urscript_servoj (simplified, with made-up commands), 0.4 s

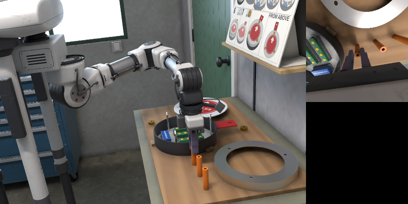R joints -38 97 88 123 -97 -88 -84, 609 -165 73, 0 -1 -100, -2 -100 1, 20. Torso joints 648. Base. Camera 426 -1020 564, 8 93 -35, 99 -12 -10
servoj([-0.6635, 1.6940, 1.5319, 2.1486, -1.6930, -1.5282, -1.4668])
rq_move(210)
set_torso([0.648])
set_base([0.000, 0.000, 0.0000])

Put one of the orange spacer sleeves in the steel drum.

servoj([-0.6640, 1.7003, 1.5186, 2.1468, -1.7054, -1.5362, -1.4658])
rq_move(255)
set_base([0.000, 0.000, -0.0003])
